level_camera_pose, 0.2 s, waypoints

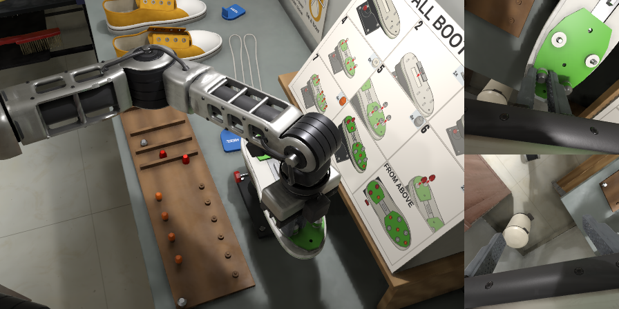R -146 517 91, 0 100 0, 9 0 100, 110. L 101 693 397, 0 100 0, 82 0 58, 16. Base. Camera 873, 0 79 61, 100 0 0
R464629273500600500509500600110 L525673349500600500582500558016 B500500500

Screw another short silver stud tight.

L525673349500600500600500507009
